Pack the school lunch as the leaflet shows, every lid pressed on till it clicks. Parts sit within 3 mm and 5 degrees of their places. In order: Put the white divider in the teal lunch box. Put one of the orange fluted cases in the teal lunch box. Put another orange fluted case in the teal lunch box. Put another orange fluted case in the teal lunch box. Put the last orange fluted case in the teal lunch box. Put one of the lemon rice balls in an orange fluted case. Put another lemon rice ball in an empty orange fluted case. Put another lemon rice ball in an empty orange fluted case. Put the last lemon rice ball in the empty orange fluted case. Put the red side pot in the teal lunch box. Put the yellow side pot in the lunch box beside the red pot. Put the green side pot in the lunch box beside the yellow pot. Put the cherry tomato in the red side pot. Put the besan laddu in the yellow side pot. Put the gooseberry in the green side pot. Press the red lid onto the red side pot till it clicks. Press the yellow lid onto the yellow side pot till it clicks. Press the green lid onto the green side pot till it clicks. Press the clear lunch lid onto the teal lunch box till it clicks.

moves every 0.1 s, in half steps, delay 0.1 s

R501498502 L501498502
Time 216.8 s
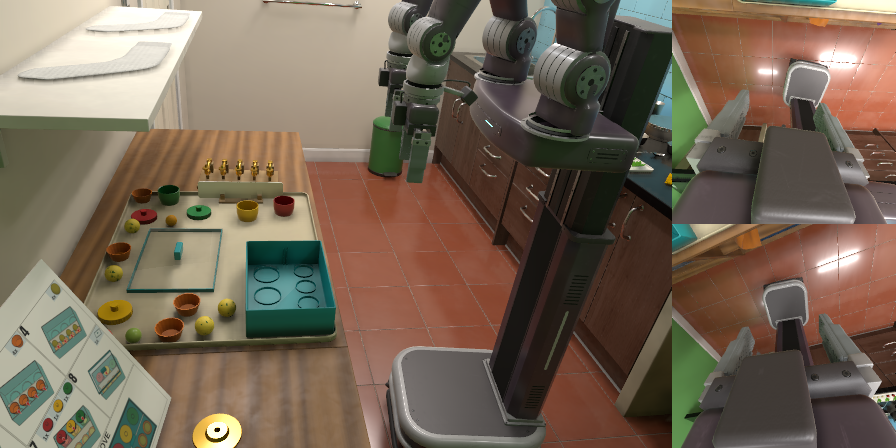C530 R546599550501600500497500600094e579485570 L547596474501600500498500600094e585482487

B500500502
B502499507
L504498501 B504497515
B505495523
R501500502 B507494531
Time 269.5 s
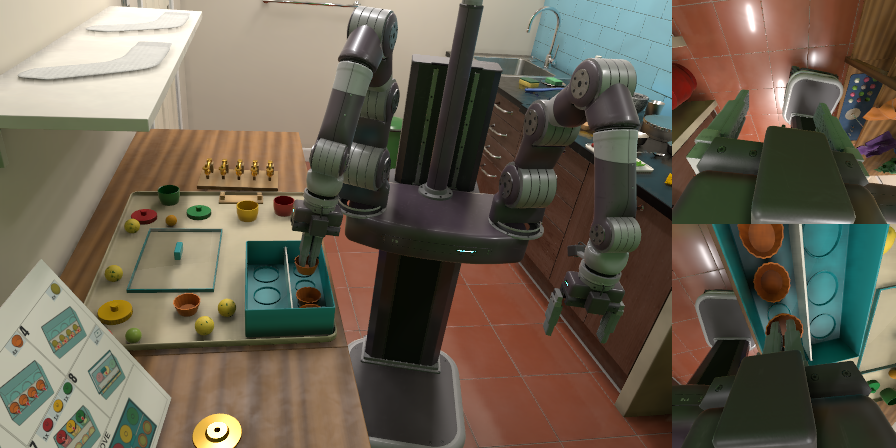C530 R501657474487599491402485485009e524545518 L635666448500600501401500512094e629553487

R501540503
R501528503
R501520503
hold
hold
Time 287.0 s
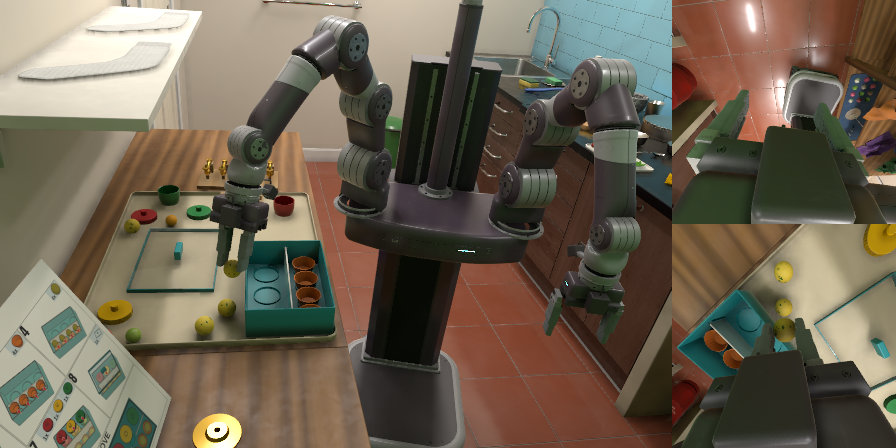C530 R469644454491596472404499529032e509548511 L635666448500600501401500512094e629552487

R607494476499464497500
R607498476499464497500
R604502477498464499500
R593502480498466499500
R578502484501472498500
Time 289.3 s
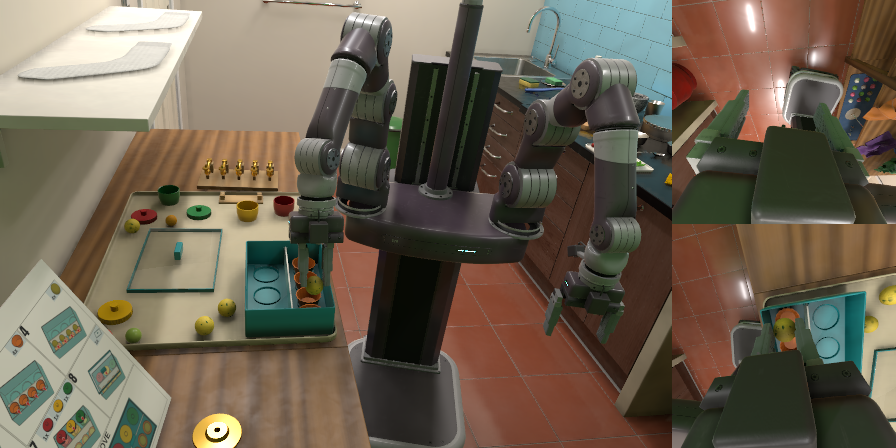C530 R506644446505596471401501484032e522546513 L635666448500600501401500512094e629552487

R495566502
R496556503
R499544502
R501528503499500502500
R501512503
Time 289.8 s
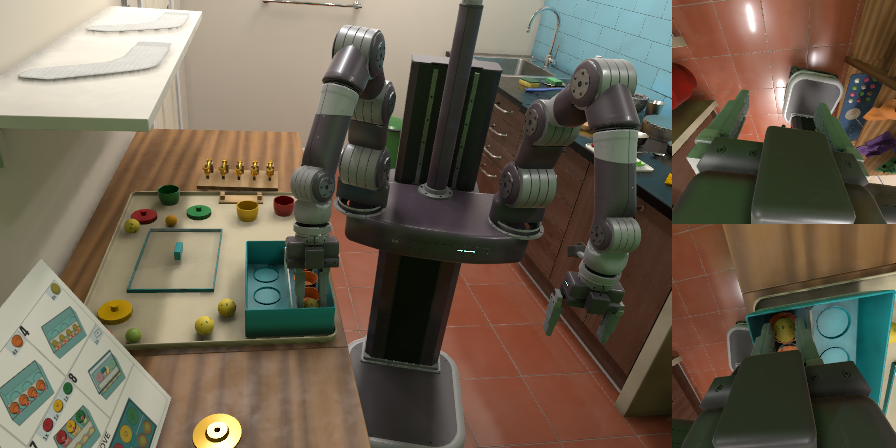C530 R505658445506596471401501484032e518551504 L635666447500600501401500512094e629552487

R501502503
hold
hold
R499498502500500500506
hold
hold
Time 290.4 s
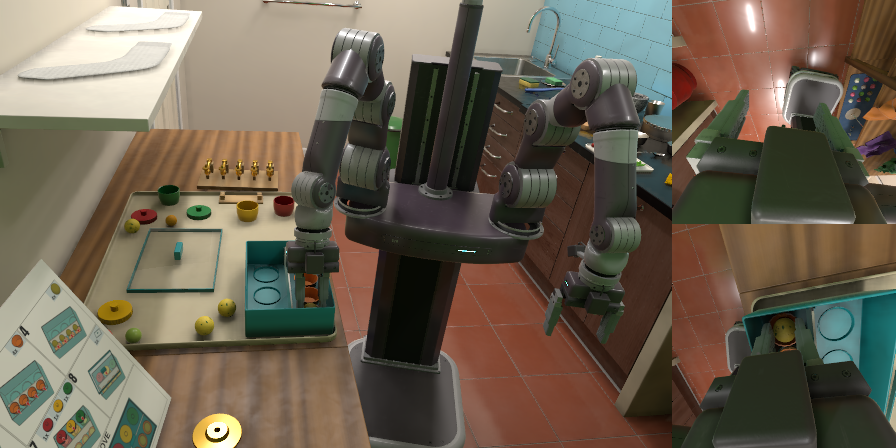C530 R505660446505596471401500484038e518552503 L635666448500600501401500512094e629552487

hold
R501484503
R502458501
R501430503
R498406504
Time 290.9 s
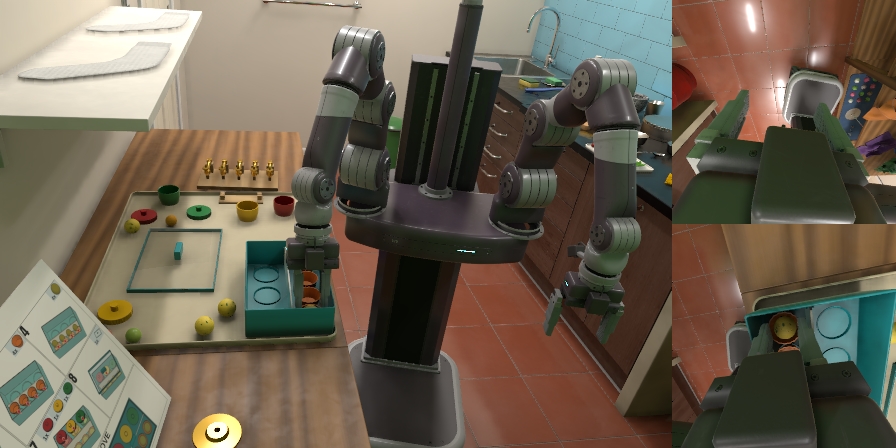C530 R505655445505596471401500484038e520548508 L635666447500600501401500512094e629552487

R479412514500506500500
R450436535500514500500
R426468552498522499500
R412486563497524501500
R406496564499526502500
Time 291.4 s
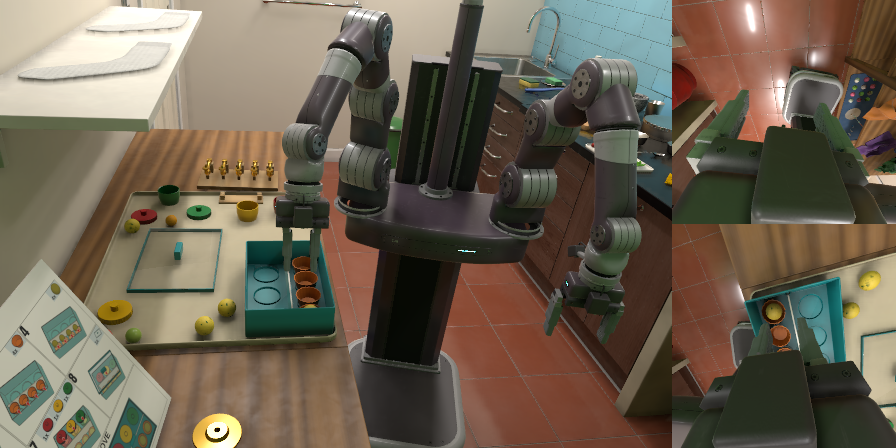C530 R494639453502595469400500495038e521544520 L635666448500600501401500512094e629552487

R405500566501526503500
R405502566501526503500
R406500569499528502500
R406500569499528502500
R406502569501526503500
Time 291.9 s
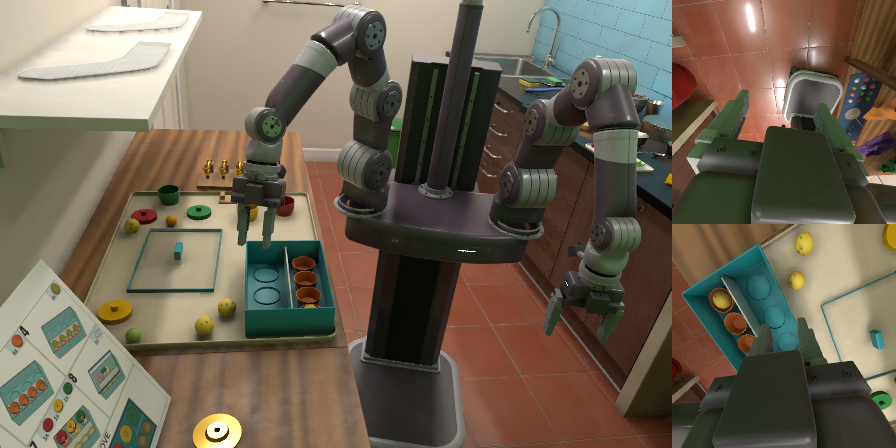C530 R470638469494595468402500518038e516545523 L635666448500600501401499512094e629552487

R405506566501526503500
R407510567501526503500
R407512567499528502500
R407514567499528502500
R407516567501526503500
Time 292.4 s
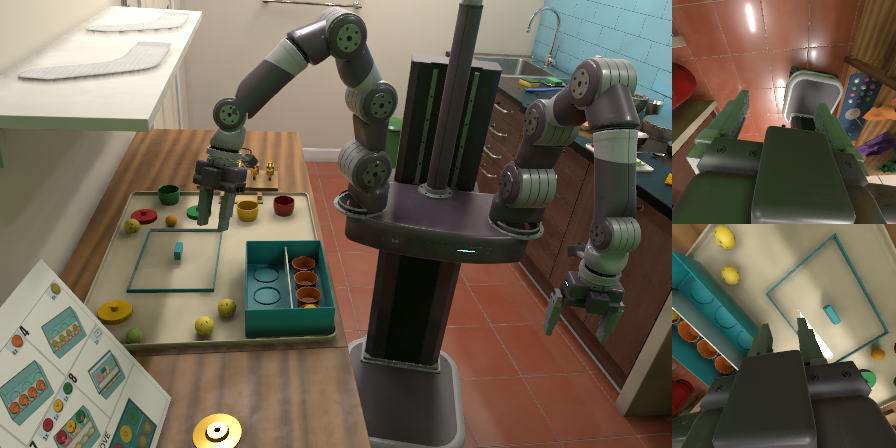C530 R446641486487594469408500540038e505547524 L635666448500600501401500512094e629552487

R409518568501526503500
R409516568498528504500
R407516567498528504500
R407516567499528502500
R410518566501528503500
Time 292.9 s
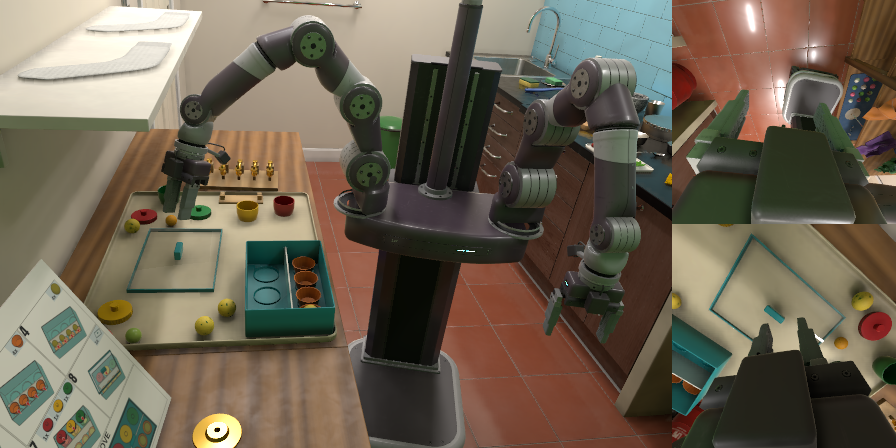C530 R425644500480594472418500558038e493552527 L635666448500600501401500512094e629552487

R416518563501526503500
R423518557498524504500
R433518551498520504500
R444516543499516502500
R459514533501512503500
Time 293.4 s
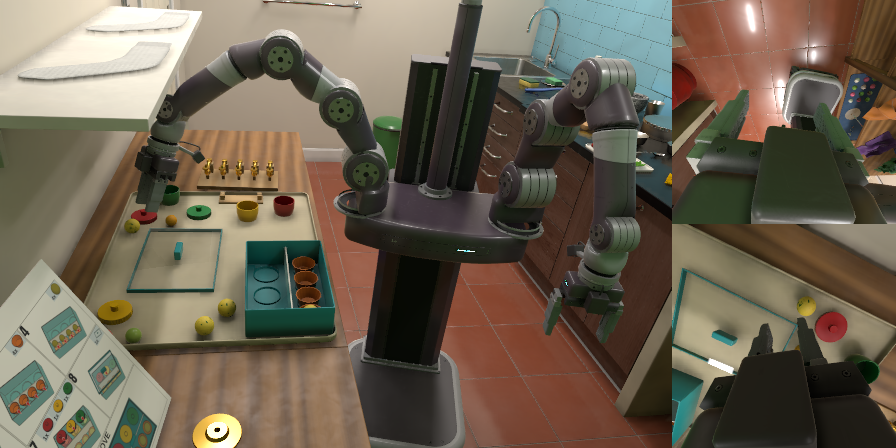C530 R404649515474593475432501574038e479561532 L635666448500600501401500512094e629552487

R472510524501508503500
R484506514
hold
R499498502
hold
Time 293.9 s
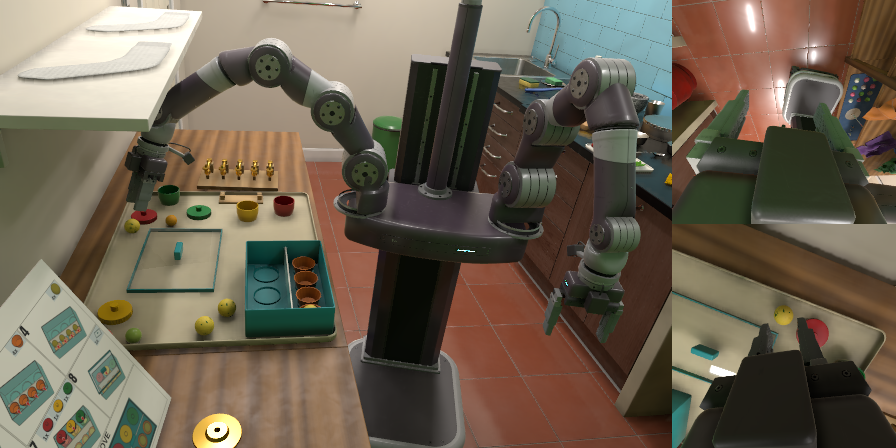C530 R397652520472593477437500578038e474565533 L635666448500600501401500512094e629552487

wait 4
R503498499
hold
R504496500
R504496500
hold
R501502498500502500503
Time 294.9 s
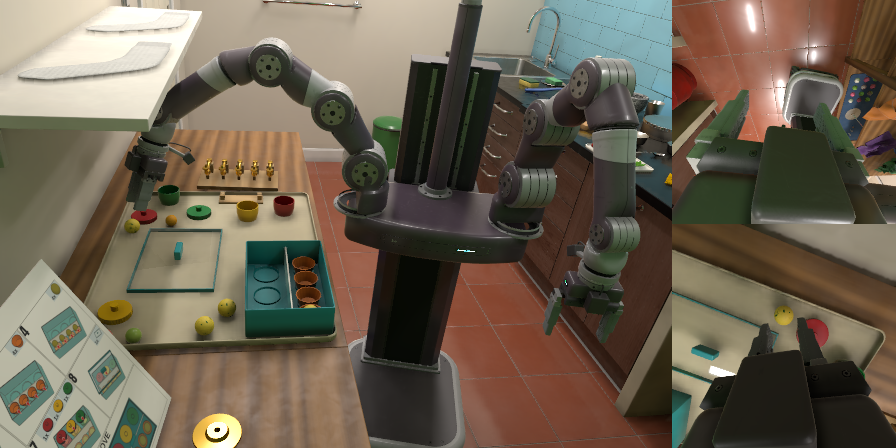C530 R397651520472593477437500578038e474565533 L635666448500600501401500512094e629552487

R496518494
R492536489
R488542487
R489540490
R492528494
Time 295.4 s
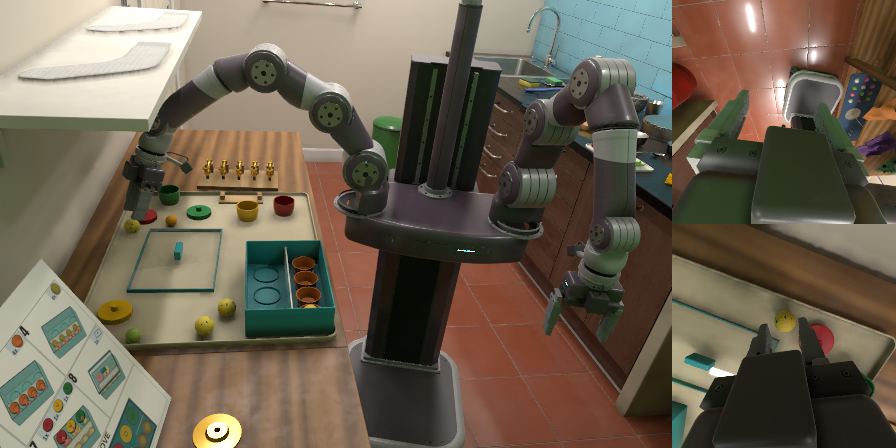C530 R395658518472593478437500578041e471569532 L635666448500600501401500512094e629552487

R496518495
R499508497
hold
R502498501
hold
R502498501500500500497
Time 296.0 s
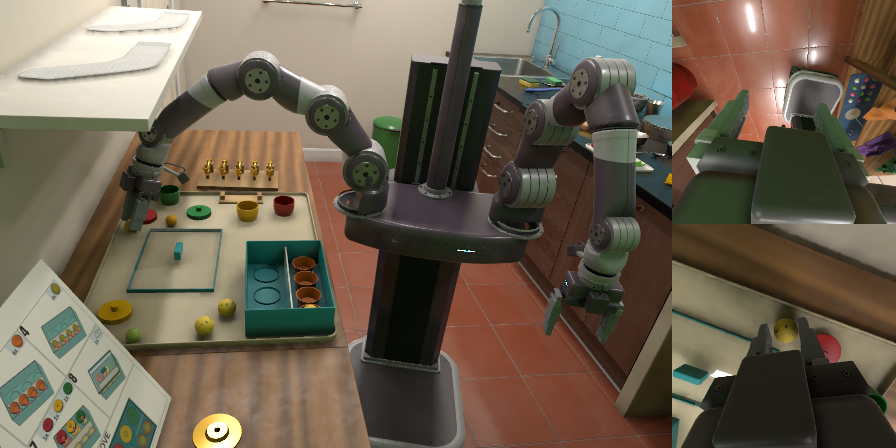C530 R394663517472593478438500578041e468572532 L635666448500600501401500512094e629552487

R502496501
hold
R502496501500500500497
R502498501
R502498501500500500497
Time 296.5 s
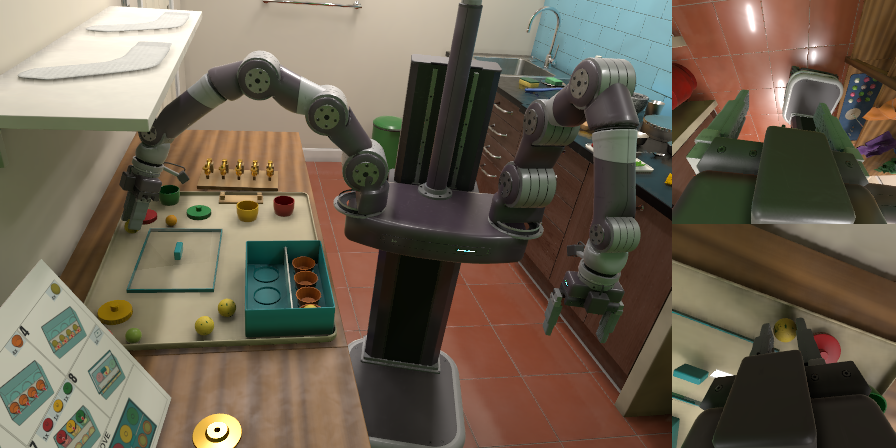C530 R394663517472593478437500578035e468572532 L635666448500600501401500512094e629552487

hold
hold
R502494501500500500497
R505472498
R515450492499498502500
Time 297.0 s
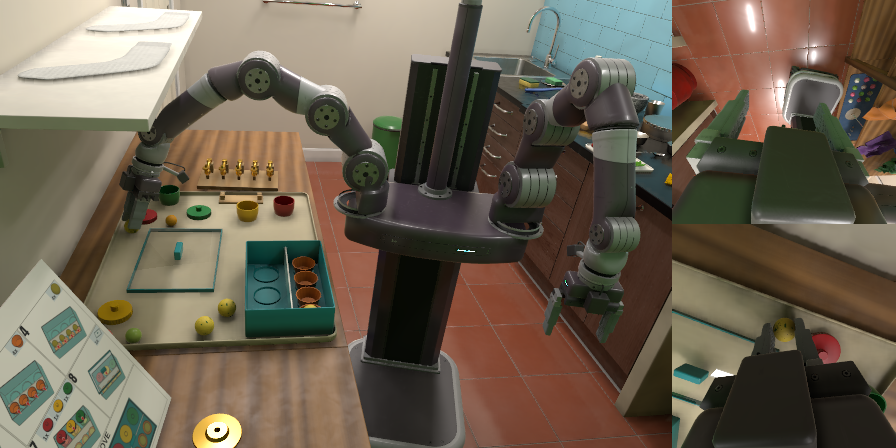C530 R394662517472593478437500578031e468572532 L635666448500600501401500512094e629552487

R545452478500488500500
R573466463500478500500
R590476452500474500500
R596480448498474499500
R600482446499472497500
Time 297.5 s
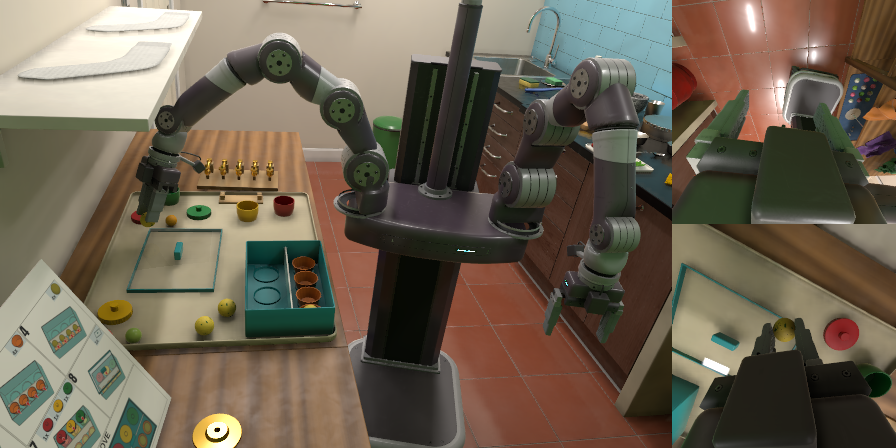C530 R409653509475593474427499568031e479562529 L635666448500600501401500512094e629552487

R602482446501472498500
R602482446501470498500
R602482446499470497500
R602480446499472497500
R601482448499472497500
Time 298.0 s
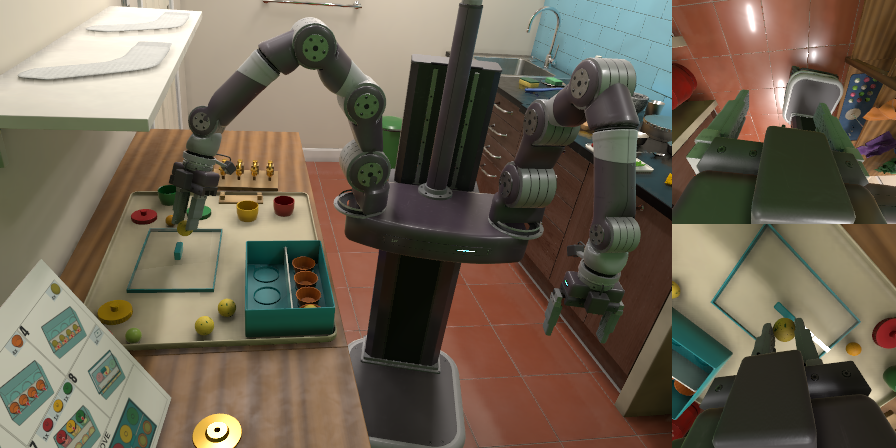C530 R435649495482593469412499548031e495552526 L635666448500600501401500512094e629552487

R601482448498472499500
R602482446498472499500
R602482446501470498500
R602482446501470498500
R602484446499470497500
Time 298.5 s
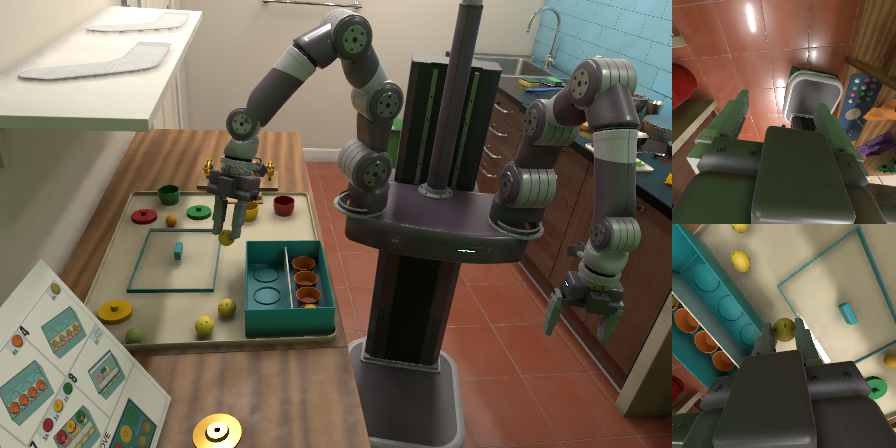C530 R463644480491593466403499523031e515546525 L635666448500600501401500512094e629552487

R601490448499472497500
R601494448499472497500
R601498448499472497500
R597500451499474497500
R592502453499474497500
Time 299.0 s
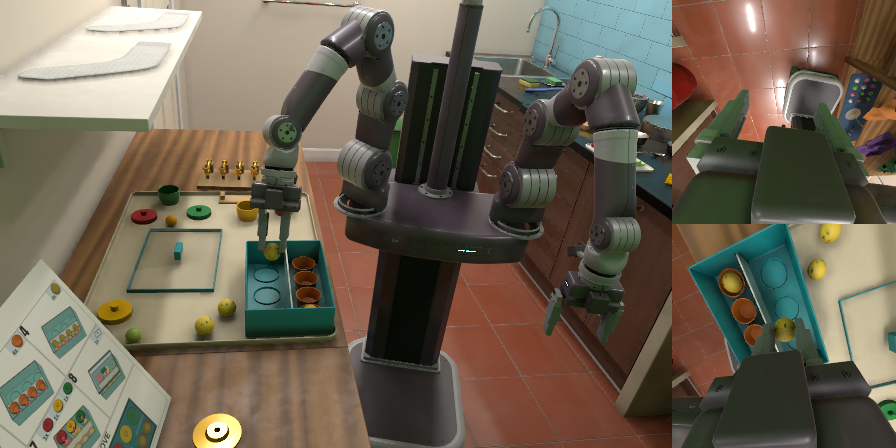C530 R486643468499594465400499501031e523545526 L635666448500600501401500512094e629552487

R577502459496478498500
R561502468496482498500
R544500480499488497500
R530500486501492498500
hold
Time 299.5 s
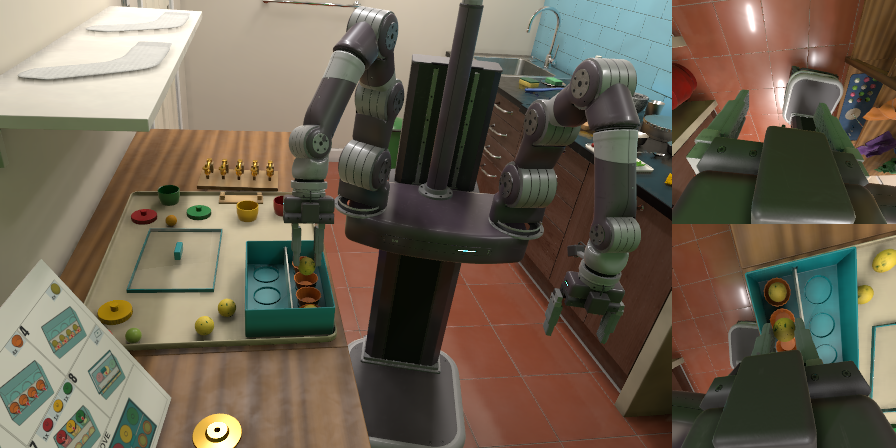C530 R502644460505593465401500486031e525545525 L635666448500600501401500512094e629552487

R505500498498498499500
R502498501
hold
hold
hold
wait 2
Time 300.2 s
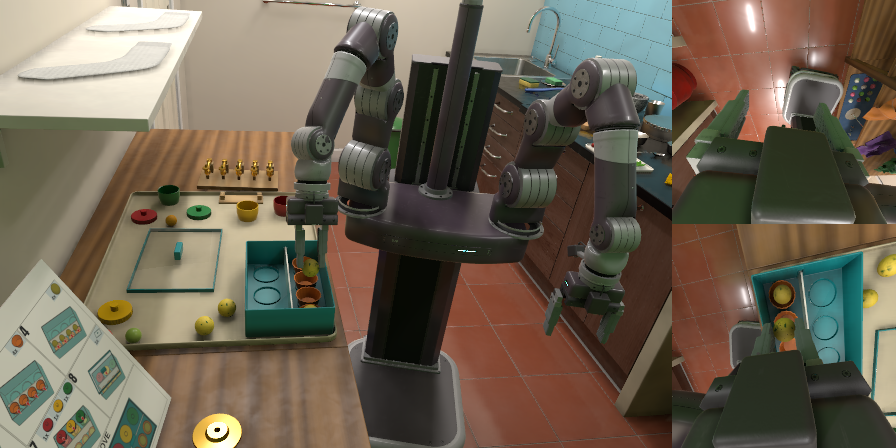C530 R503644459506593464401500484031e525545525 L635666448500600501401500512094e629552487

hold
R498500504
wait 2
R500498500
hold
R500504500
R501528503
R502552501e478506460 Le499500502
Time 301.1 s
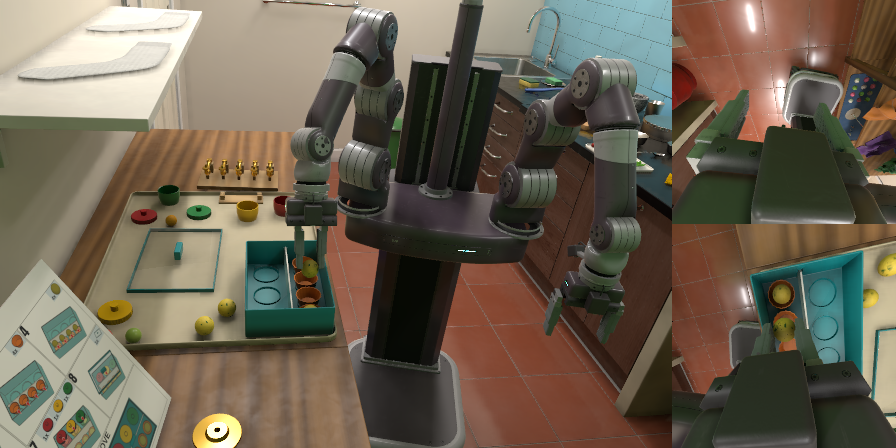C530 R503646459506593464401500484031e524545524 L635666448500600501401500512094e629552487

R502564501e474512451
R499560502e475516456
R500546504e482518470
R500528504e490516484
R500514504e498510495 Le501494494
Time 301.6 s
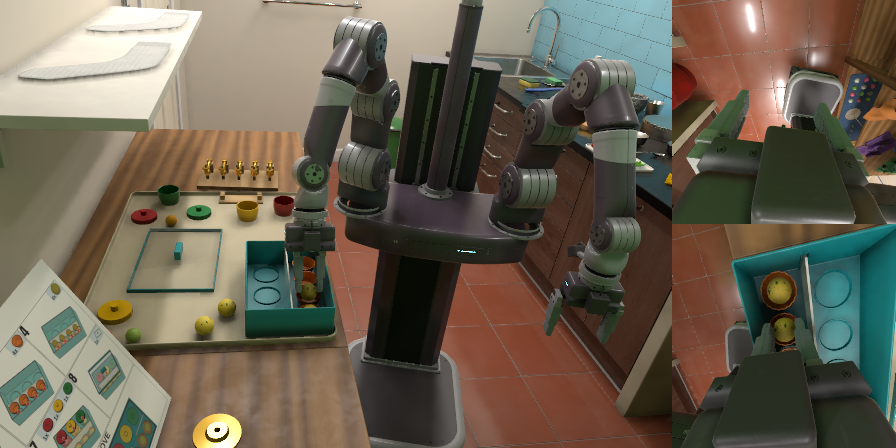C530 R503659459506593464401500484031e519548515 L635666447500600501401500512094e629553488

Re500504500
hold
hold
R500500500500500500507
hold
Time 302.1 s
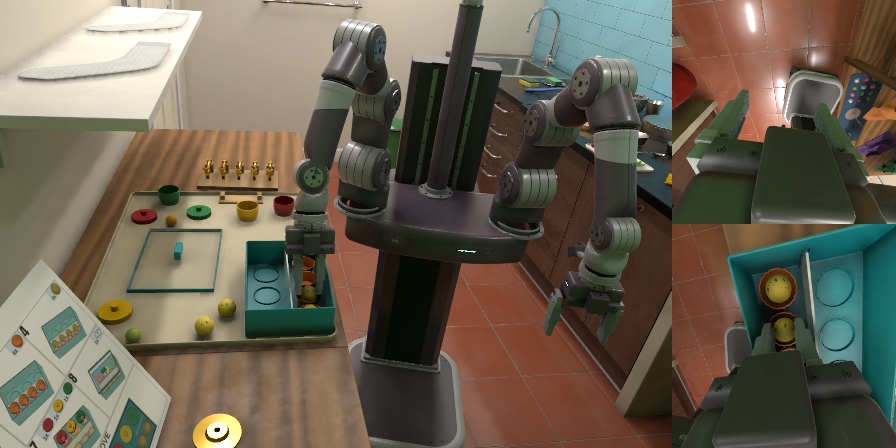C530 R503660459506593464401500484031e519549514 L635666448500600501401500512094e629552487

R502500501
hold
R502494501
R502472501
R498446499
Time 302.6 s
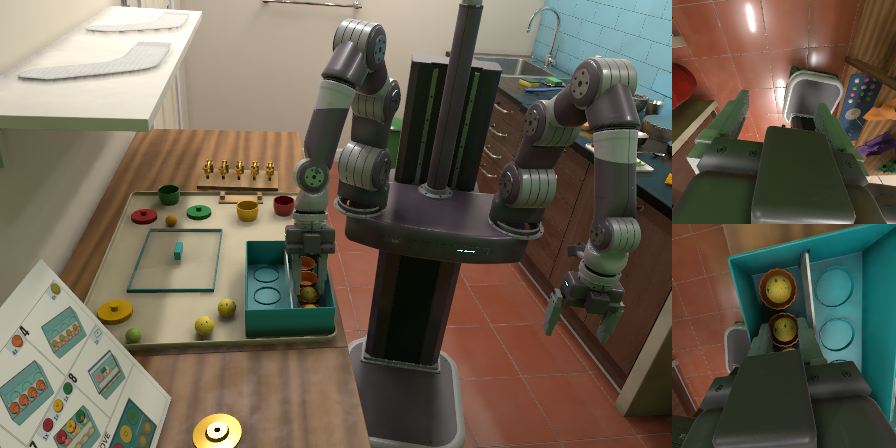C530 R503658459506593464401500484038e519548515 L635666448500600501401500512094e629552487

R488424492503502499500
R472418485504504500500
R442444473509508500500
R417478460513514500500
R403498453518516500500
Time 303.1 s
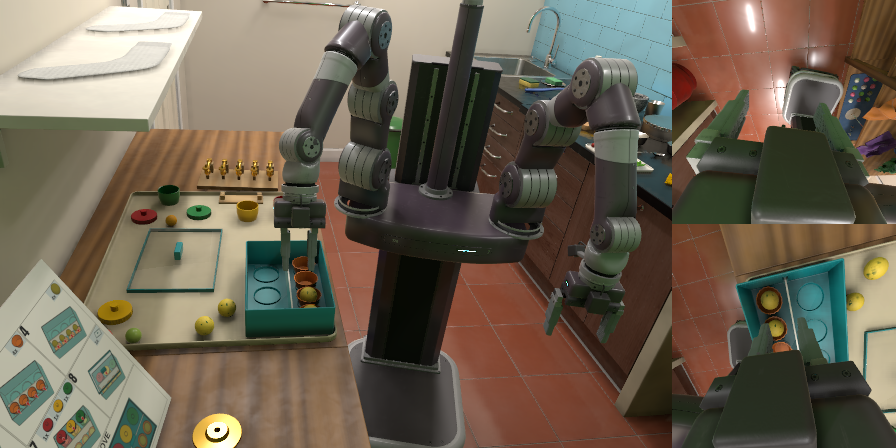C530 R493643454504595470400501490038e518544516 L636666448500600501401500512094e629552487

R401502452518516500500
R403502453515516501500
R405504453514516503500
R410514456514514503500
R421526462513512502500
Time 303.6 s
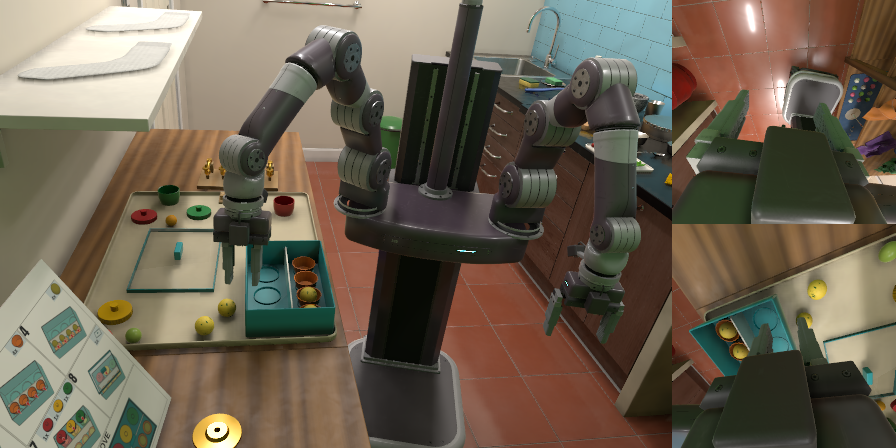C530 R471644442501599483400502503038e506551501 L635666448500600501401500512094e629552487

R437532470510510503500
R453534478506508501500
R469526486504506502500
R480518492502504501500
hold
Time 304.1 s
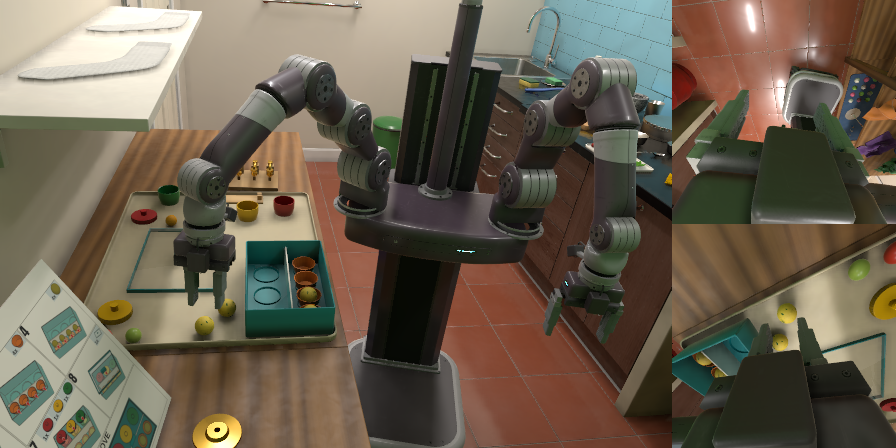C530 R457652436500600491401501510038e495564489 L635666448500600501401500512094e629552487

hold
R502498501499500502500
hold
hold
hold
R499516502500500500503
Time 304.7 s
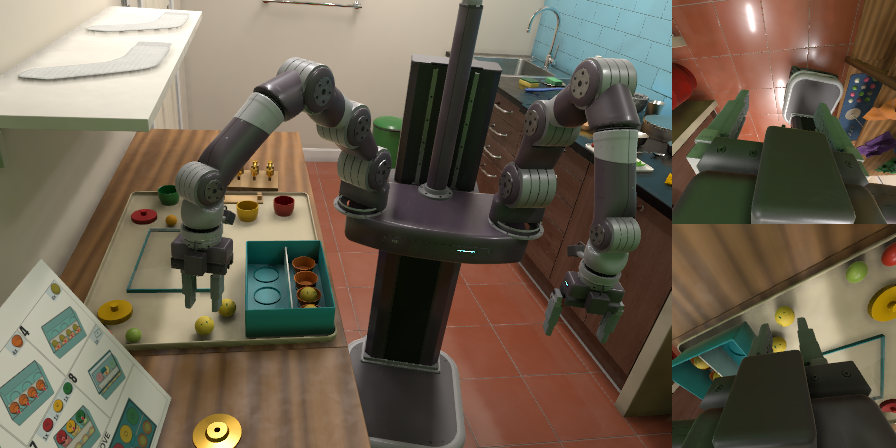C530 R457653435499600491401500510038e494564489 L635666448500600501401500512094e629552487

R500536500
R500542500
R501536498
R502528501
R502518501
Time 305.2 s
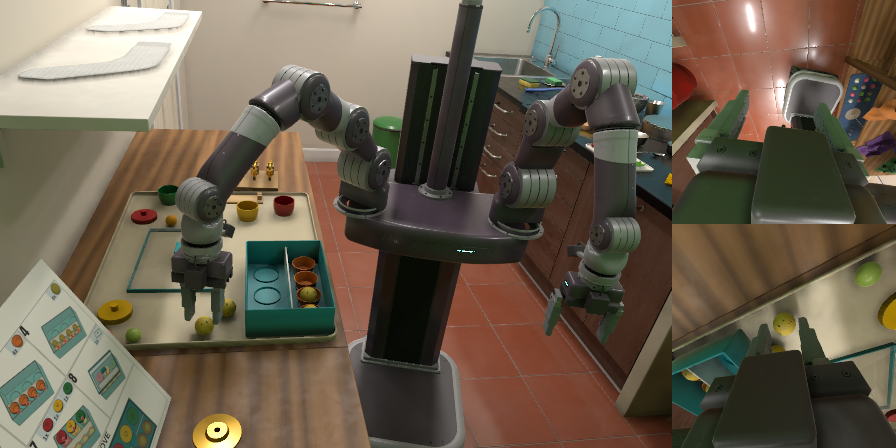C530 R456661435500600491401501510041e493568486 L635666447500600501401500512094e629552487

R502508501
hold
hold
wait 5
R502496501500500500497
R502496501500500500496
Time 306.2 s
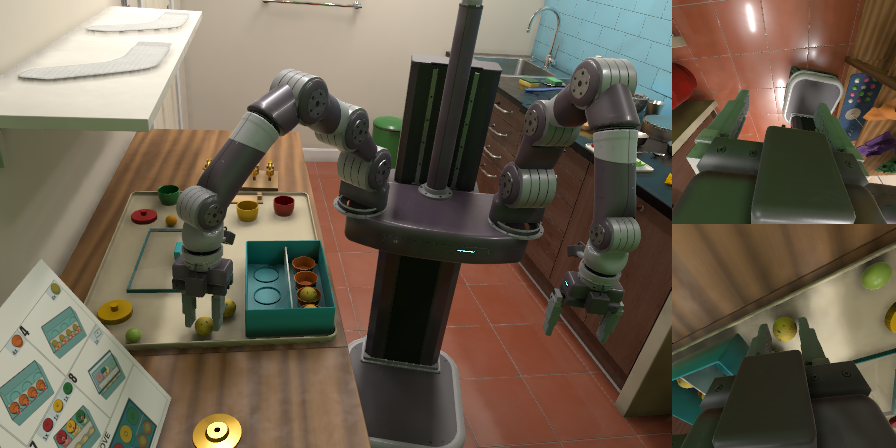C530 R456663435499600491401500510041e492569486 L635666448500600501401500512094e629552487

hold
R501498503500500500497
hold
R501498503500500500497
hold
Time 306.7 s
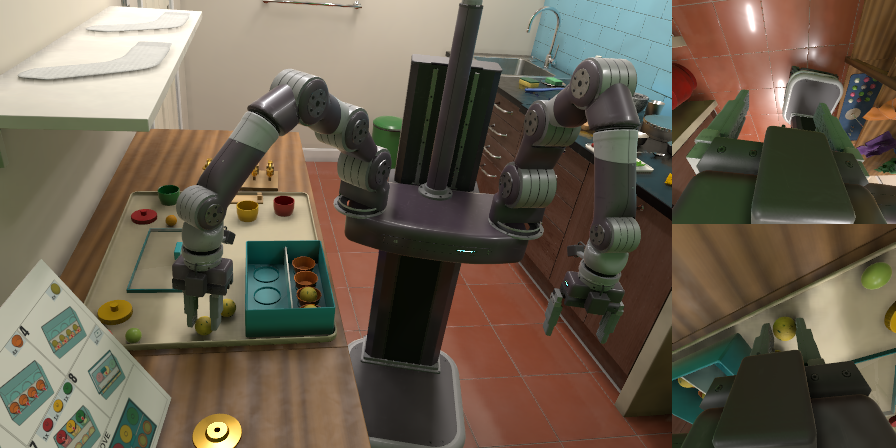C530 R456663435500600491401500510034e492569486 L635666448500600501401500512094e629552487

hold
R502484501
R502458501
R512434511499498502500
R534424531499494502500
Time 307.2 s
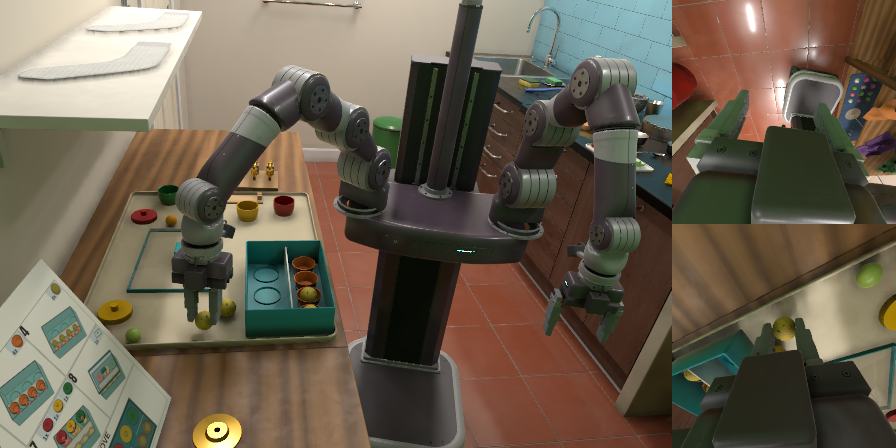C530 R457656435499600491400500510031e494565488 L635666447500600501401500512094e629552487

R556428549500492500497
R571436559501490498496
R577448564501488498509
R580462568503486499497
R584478572503486499509
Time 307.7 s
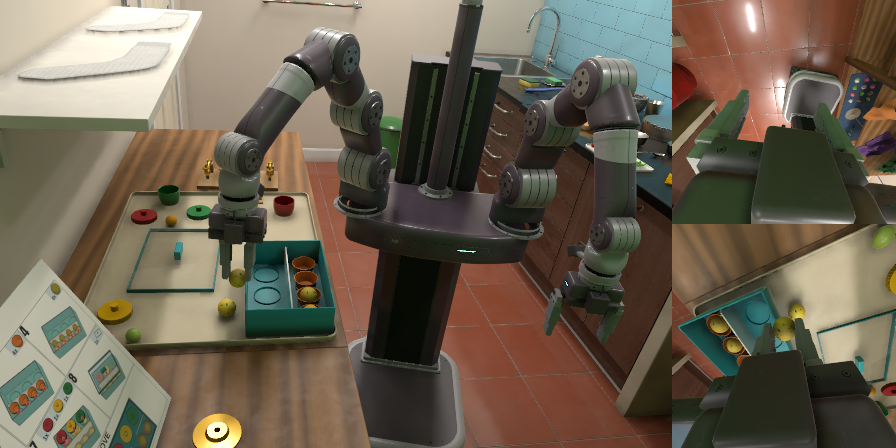C530 R474642450499600491400499501031e509550504 L635666448500600501401500512094e629552487

R586492573501484498500
R584502572501486498500
R580508568501486498500
R570512561503488499500
R559512551501490498500
